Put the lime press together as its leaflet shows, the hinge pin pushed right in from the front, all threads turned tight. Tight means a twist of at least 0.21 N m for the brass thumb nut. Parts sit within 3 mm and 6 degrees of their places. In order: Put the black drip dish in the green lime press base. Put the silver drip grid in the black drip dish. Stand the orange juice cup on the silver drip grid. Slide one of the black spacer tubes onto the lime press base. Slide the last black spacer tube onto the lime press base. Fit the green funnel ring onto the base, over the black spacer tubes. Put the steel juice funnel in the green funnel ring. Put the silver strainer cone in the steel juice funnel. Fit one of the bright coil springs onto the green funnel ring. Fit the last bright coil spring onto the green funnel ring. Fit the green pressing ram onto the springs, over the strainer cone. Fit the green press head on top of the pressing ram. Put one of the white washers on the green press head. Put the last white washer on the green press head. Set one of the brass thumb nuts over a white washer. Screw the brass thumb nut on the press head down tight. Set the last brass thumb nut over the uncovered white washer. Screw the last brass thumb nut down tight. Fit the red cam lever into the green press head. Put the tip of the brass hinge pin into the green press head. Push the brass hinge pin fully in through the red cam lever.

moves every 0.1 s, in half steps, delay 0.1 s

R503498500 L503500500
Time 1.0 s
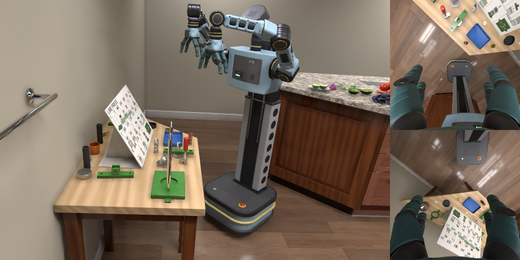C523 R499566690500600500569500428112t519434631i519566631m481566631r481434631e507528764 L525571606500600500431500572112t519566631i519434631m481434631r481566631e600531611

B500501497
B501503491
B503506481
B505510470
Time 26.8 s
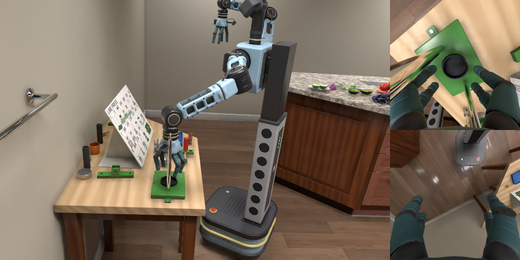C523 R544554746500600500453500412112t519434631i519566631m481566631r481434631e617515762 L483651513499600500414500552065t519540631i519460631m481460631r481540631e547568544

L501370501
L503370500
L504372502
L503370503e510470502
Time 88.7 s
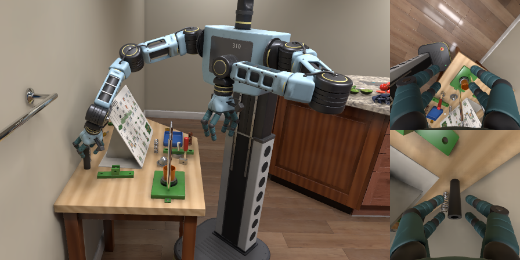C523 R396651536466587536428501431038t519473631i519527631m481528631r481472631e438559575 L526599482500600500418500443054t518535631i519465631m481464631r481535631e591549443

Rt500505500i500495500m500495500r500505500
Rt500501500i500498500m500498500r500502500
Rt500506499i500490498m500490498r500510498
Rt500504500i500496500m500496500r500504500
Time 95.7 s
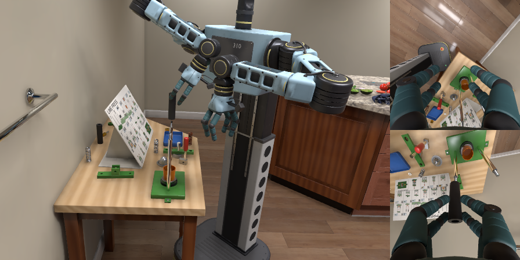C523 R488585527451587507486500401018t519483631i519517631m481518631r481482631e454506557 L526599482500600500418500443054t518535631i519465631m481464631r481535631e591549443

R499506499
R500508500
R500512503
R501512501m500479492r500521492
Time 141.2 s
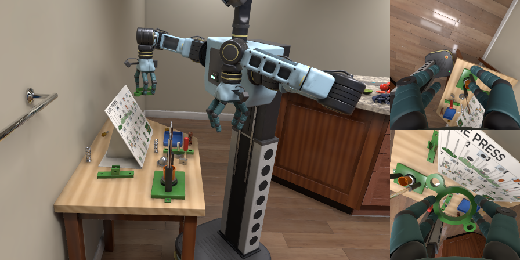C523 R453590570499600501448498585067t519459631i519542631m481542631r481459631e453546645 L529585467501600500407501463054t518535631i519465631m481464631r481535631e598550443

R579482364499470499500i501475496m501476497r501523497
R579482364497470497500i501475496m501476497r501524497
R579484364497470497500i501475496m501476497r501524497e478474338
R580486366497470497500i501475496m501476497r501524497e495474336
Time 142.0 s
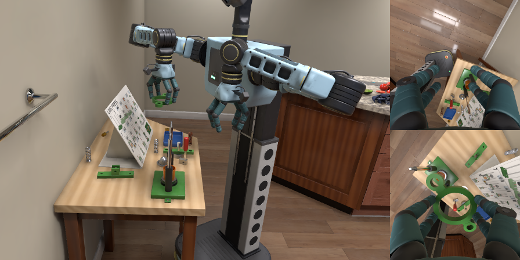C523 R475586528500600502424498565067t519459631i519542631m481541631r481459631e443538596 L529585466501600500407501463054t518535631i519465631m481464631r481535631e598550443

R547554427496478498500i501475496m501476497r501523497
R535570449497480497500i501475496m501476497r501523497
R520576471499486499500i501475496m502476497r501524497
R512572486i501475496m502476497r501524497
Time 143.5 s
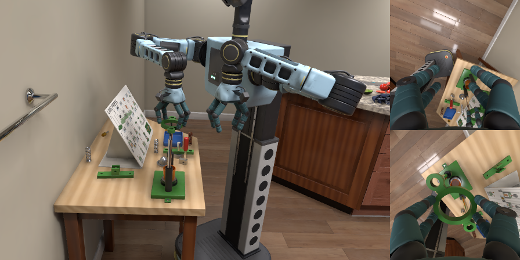C523 R485603512500600501414500552067t519459631i519542631m481542631r481459631e447546579 L529585466501600500407501463054t518535631i519465631m481464631r481535631e599550443

Ri502475496m502476497r502523497
Ri502475496m502476497r502523497
Ri502475496m502476497r502523497
Ri502475496m502476497r502523497
Ri502475496m502476497r502523497
Ri502475496m502476497r502523497
Ri502475496m502476497r502523497
Ri502475496m502476497r502523497
Ri502475496m502476497r502523497
Ri502475496m502476497r502523497
Ri502475496m502476497r502523497
R498498504503500500500i502475496m502476497r502523497
R498500504i502475496m502476497r502523497
R498504504i502475496m502476497r502523497
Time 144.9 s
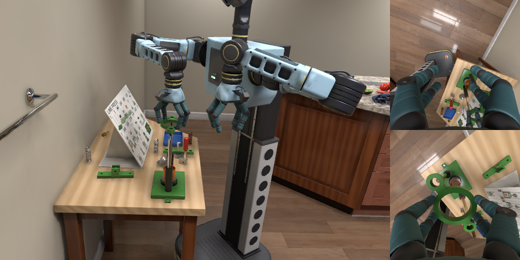C523 R484603513500600501414499552067t519459631i519542631m481541631r481459631e447546579 L529585466501600500407501463054t518535631i519465631m481464631r481535631e599550443

R500508503i502475496m502476497r502523497
R500512503i502475496m502476497r502523497
R500512503i502475496m502476497r502523497
R500512503i502475496m502476497r502523497
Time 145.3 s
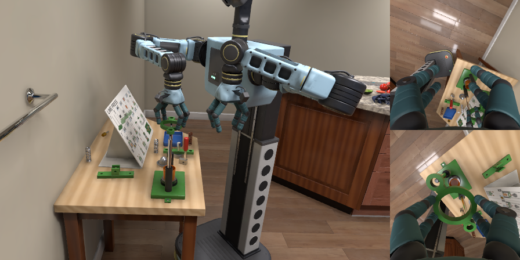C523 R484605513500600502414499552067t519459631i519542631m481541631r481459631e447546579 L529585466501600500407501463054t518535631i519465631m481464631r481535631e599550443

R503512503i502475496m502476497r502523497
R503512503i502475496m502476497r502523497
R503514503i502475496m502476497r502523497
R501514504i502475496m502476497r502523497
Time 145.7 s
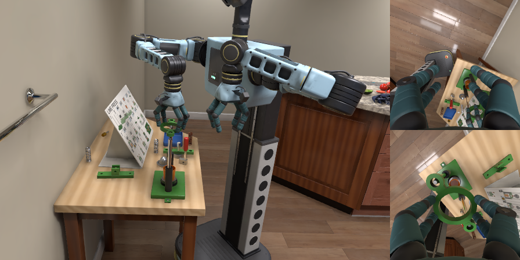C523 R484607513500600502414499552067t519459631i519542631m481541631r481459631e447547579 L529585466501600500407501463054t518535631i519465631m481464631r481535631e599550443

R500514503i502475496m502476497r502523497
R500512503i502475496m502476497r502523497
R500512503i502475496m502476497r502523497
R500512503i502475496m502476497r502523497
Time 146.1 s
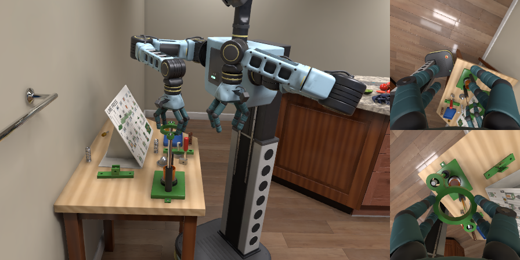C523 R484609513500600502414499552067t519459631i519542631m481541631r481459631e447548578 L529585466501600500407501463054t518535631i519465631m481464631r481535631e599550443

R501512504i502475496m502476497r502523497
R501512504i502475496m502476497r502523497
R501510504i502475496m502476497r502523497
Ri502475496m502476497r502523497
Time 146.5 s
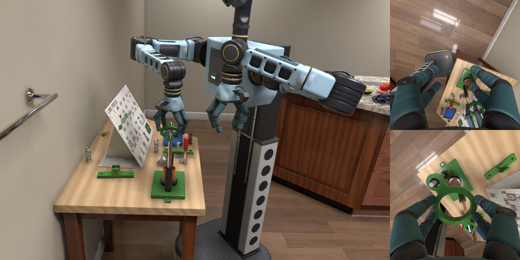C523 R484611513500600502414499552067t519459631i519542631m481541631r481459631e447549578 L529585466501600500407501463054t518535631i519465631m481464631r481535631e599550443

Ri502475496m502476497r502523497
Ri502475496m502476497r502523497
Ri502475496m502476497r502523497
Ri502475496m502476497r502523497
Ri502475496m502476497r502523497
R501514501i502475496m502476497r502523497
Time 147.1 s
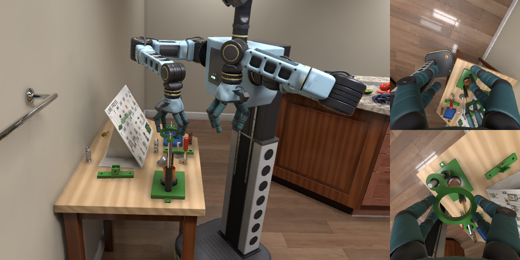C523 R484612513500600502414499552067t519459631i519542631m481541631r481459631e447550578 L529585466501600500407501463054t518535631i519465631m481464631r481535631e599550443

R501544501i502475496m502476497r502523497
R501572501i502475496m502476497r502523497
R503592503i502475496m502476497r502523497
R501598504497500500500i502475496m502476497r502523497
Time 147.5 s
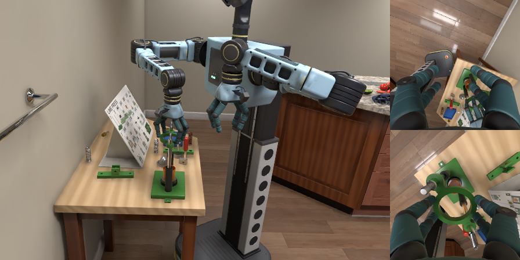C523 R484620513500600502414499552067t519459631i519542631m481541631r481459631e447552578 L529585466501600500407501463054t518535631i519465631m481464631r481535631e599550443

R501602504i502475496m502476497r502523497
R500592503i502475496m502476497r502523497
R501574504i502475496m502476497r502523497
R501550501t500509500i501486499m501487499r501513499
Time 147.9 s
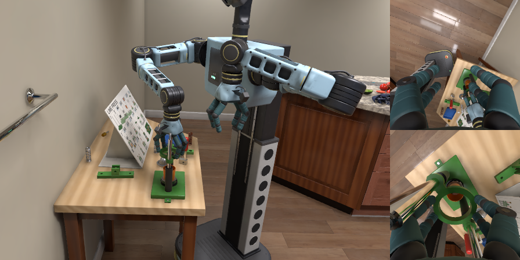C523 R484635513500600502415499552067t518459631i519542631m481541631r481459631e448560577 L529585466501600500407501463054t518535631i519465631m481464631r481535631e599550443

Rt500501500i500499500m500499500r500501500
R501510501t500498500i500502500m500502500r500498500
Rt500496500i500503500m500504500r500496500
Rt500494500i500505500m500505500r500494500
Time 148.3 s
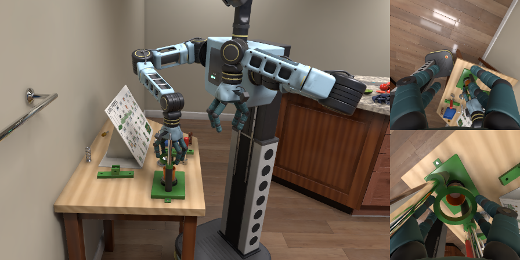C523 R484640512500600501414499552071t519457631i519544631m481544631r481457631e449563576 L529585467501600500407501463054t518535631i519465631m481464631r481535631e599550443

R500500503i500505500
Rt500498500i500503500m500502500r500497500
Ri500501500r500499500
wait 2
R500484503
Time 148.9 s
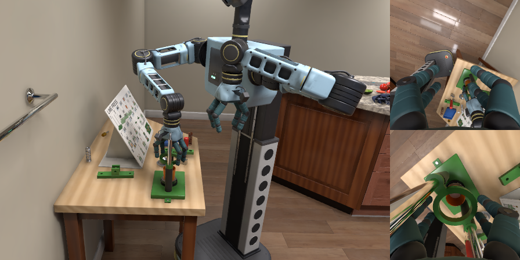C523 R484640513500600501414499552080t519452631i519548631m481548631r481452631e449563576 L529585466501600500407501463054t518535631i519465631m481464631r481535631e599550443

R500464503
R500432503e491458505
R501406501500502500500e491450505
R503386503e493440504
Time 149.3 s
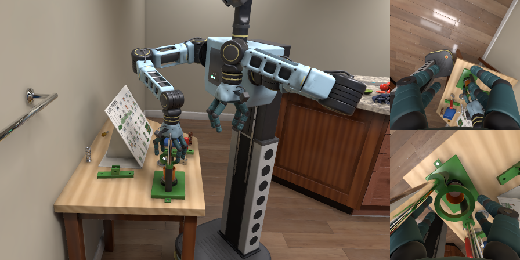C523 R484636513500600501415499552080t519452631i519548631m481548631r481452631e448561577 L529585466501600500407501463054t518535631i519465631m481464631r481535631e599550443

R501376504
R498376507
R495382513
R485394528
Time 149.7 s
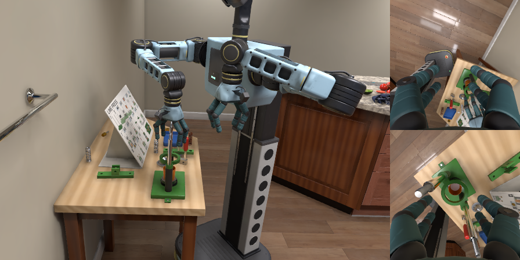C523 R484618513500600500415500553080t519452631i519548631m481548631r481452631e447551579 L529585466501600500407501463054t518535631i519465631m481464631r481535631e598550443

R473404547
R456412570500500500500
R444418590
R436424602
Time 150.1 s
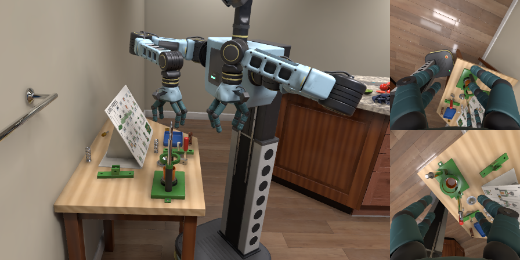C523 R480602518500600500415500553080t519452631i519548631m481548631r481452631e445544586 L529585466501600500407501463054t518535631i519465631m481464631r481535631e598550443

R435434604
R452454577
R473474547
hold
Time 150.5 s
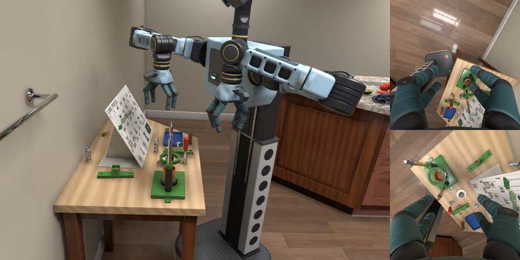C523 R471591533500600499415500553080t519452631i519548631m481548631r481452631e442541604 L529585467501600500407501463054t518535631i519465631m481464631r481535631e599550443

hold
hold
R500500503500500500500
hold
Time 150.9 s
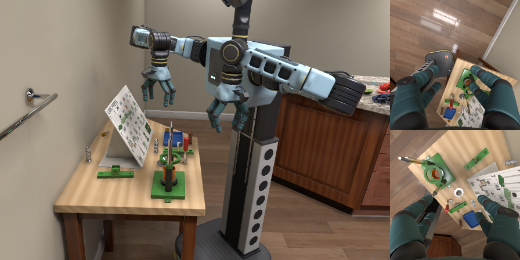C523 R469590535500600500415500553080t519452631i519548631m481548631r481452631e442541606 L529585466501600500407501463054t518535631i519465631m481464631r481535631e599550443

hold
B494501502
B482503506
B469505510
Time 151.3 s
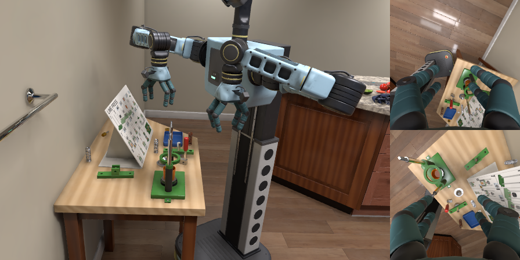C523 R469590535500600500415500552080t519452631i519548631m481548631r481452631e442541606 L529585467501600500407501463054t518535631i519465631m481464631r481535631e599550443

B457506513
B447507516
B439508519
B435509520
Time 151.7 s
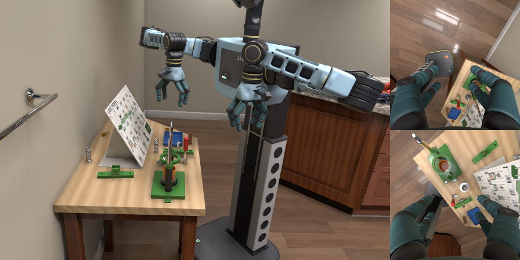C523 R486590539500600500413500550080t519452631i519548631m481548631r481452631e456541609 L548585473501600500408501460054t518535631i519465631m481464631r481535631e619550452

B433509521
B434509521
B437508520
B444507517
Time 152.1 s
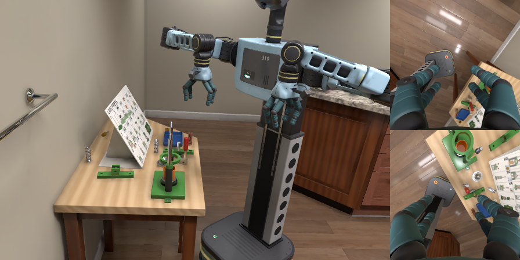C523 R513590546500600500410500544080t519452631i519548631m481548631r481452631e478541614 L578585484501600500411501455054t518535631i519465631m481464631r481535631e650550467

B453506514
B465505511
B477504507
B490501503
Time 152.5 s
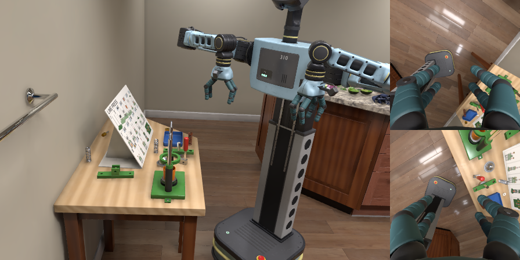C523 R532590554499600500409500540080t519452631i519548631m481548631r481452631e494541620 L601585494500600500413500451054t518535631i519465631m481464631r481535631e672550479

B497494499
B498482494
B496469490
B494457486
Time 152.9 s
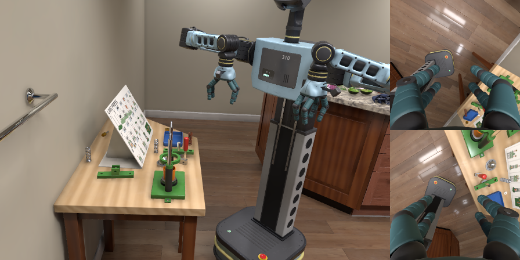C523 R532590555500600501409499540080t519452631i519548631m481548631r481452631e495541624 L601586496500600501413501451054t518535631i519465631m481464631r481535631e672550483

B492447483
B490440480
B489435479
B489433479
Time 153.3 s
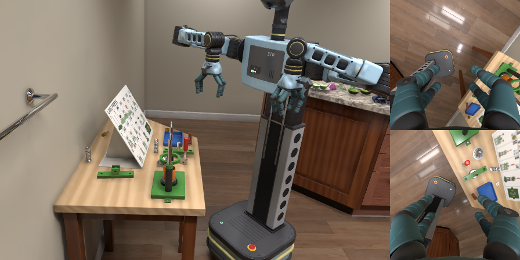C523 R520590579500600500411500545080t519452631i519548631m481548631r481452631e486541647 L585585516501600500411501455054t518535631i519465631m481464631r481535631e656550498

B489434479
B490438480
B491444481
B492452484
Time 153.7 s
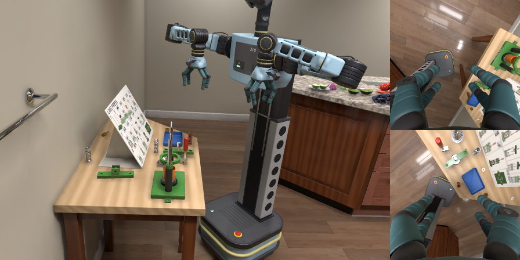C523 R505590608500600500413500550080t519452631i519548631m481548631r481452631e475541678 L566585541501600500408501461054t518535631i519465631m481464631r481535631e637550519

B494463488
B496476493
B499489497
hold
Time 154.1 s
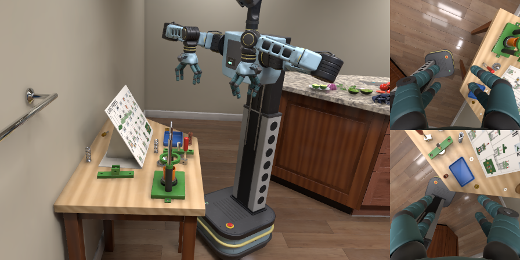C523 R496590627500600499415500553080t519452631i519548631m481548631r481452631e470541696 L556585558501600500407501464054t518535631i519465631m481464631r481535631e626550533

hold
hold
hold
hold
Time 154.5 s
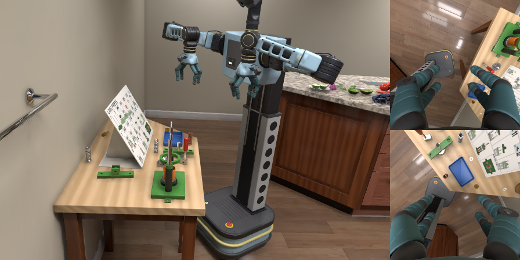C523 R497590625500600500415500553080t519452631i519548631m481548631r481452631e470541697 L556586556501600500407501464054t518535631i519465631m481464631r481535631e625550533

hold
hold
hold
R476510522500512500500t500506500i500495500m500496500r500504500
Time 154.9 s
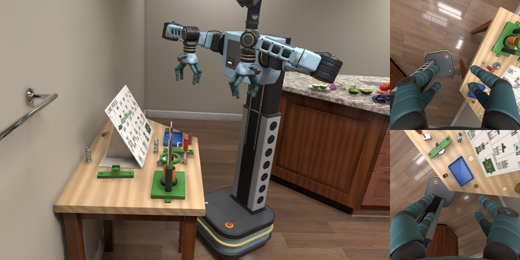C523 R497590626500600500415500553080t519452631i519548631m481548631r481452631e470541697 L556585557501600500407501464054t518535631i519465631m481464631r481535631e625550533

R452520545500524500500
R424532568500538500500t500505500i500495500m500496500r500504500
R409540581500546500500t500503500i500495500m500496500r500504500
R400544587500550500500m500496500r500504500
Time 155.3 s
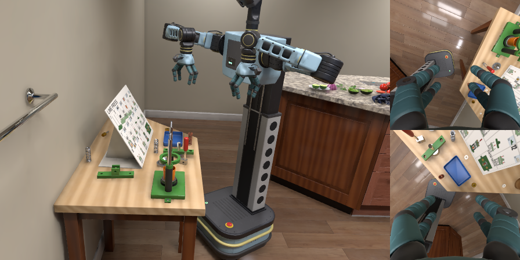C523 R491592630500600500421500561071t519458631i519544631m481544631r481455631e470543704 L556585557501600500407501464054t518535631i519465631m481464631r481535631e625550533

R396546588500552500500t500503500i500496500
R396546588501552501500t500509499i500488499m500488499r500512499
R396546588501552501500t500503500i500496500m500496500r500504500
R396546591501552501500t500498500i500502500m500501500r500499500
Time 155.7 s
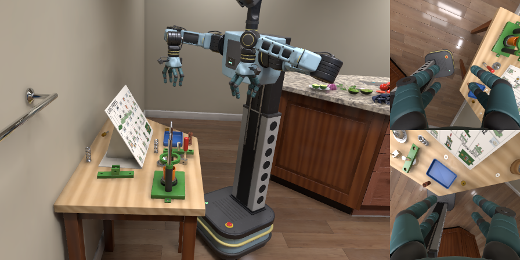C523 R475599643501600499440501580060t519462631i519538631m481539631r481461631e473548720 L556585557501600500407501464054t518535631i519465631m481464631r481535631e625550533

R395544589501552501500
R395544589501552501500
R396544588501552501500e525510545
R395546589501552501500e520508536
